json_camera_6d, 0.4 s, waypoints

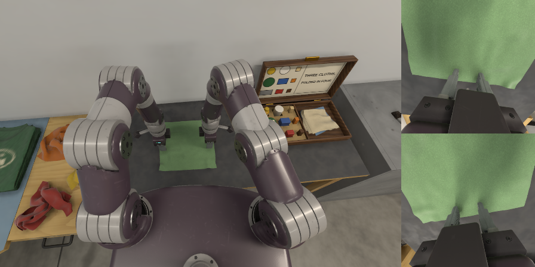R 40 38 918, 1 50 87, -6 -86 50, 44. L -178 49 912, 0 50 87, 8 87 -49, 44. Base. Head 0 60. Camera 835, 0 -49 -87
{"right": {"position": [0.040, 0.038, 0.918], "rotation": [-0.998, 0.058, -0.027, -0.064, -0.865, 0.498], "gripper": 0.044}, "left": {"position": [-0.178, 0.049, 0.912], "rotation": [0.997, -0.064, 0.040, 0.075, 0.866, -0.495], "gripper": 0.044}, "base": [0.000, 0.000, 0.000], "head": [-0.001, 1.051]}

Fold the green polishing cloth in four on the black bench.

{"right": {"position": [0.040, 0.042, 0.924], "rotation": [-0.998, 0.056, -0.019, -0.058, -0.864, 0.500], "gripper": 0.044}, "left": {"position": [-0.179, 0.053, 0.919], "rotation": [0.997, -0.064, 0.040, 0.075, 0.867, -0.493], "gripper": 0.044}, "base": [0.000, 0.001, 0.000], "head": [-0.001, 1.051]}
